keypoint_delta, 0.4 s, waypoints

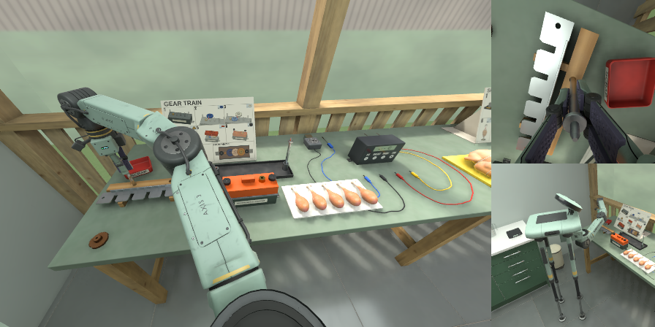R -453 408 456, 0 100 0, -45 0 89, 10. Base. Head 18 40. Camera 1319, 0 64 77, 100 0 0

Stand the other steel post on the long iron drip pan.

R510431503495499508504499490 B500500500
